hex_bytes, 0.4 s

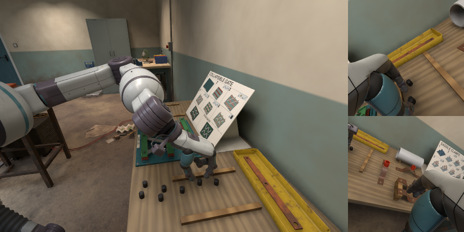R -190 252 57, 0 100 0, 99 0 -17, 119, tips 21 -14 152, 30 130 154, 6 130 155. L 73 390 369, 7 100 1, -98 7 -17, 13, tips 21 -34 153, 23 -82 155, 9 -54 93. Camera 424, -1 43 90, 100 2 0

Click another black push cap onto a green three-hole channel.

8028008008008007FF00080080080080080080080080080081380589581A8027FFF8D8027B680080184C801800800800
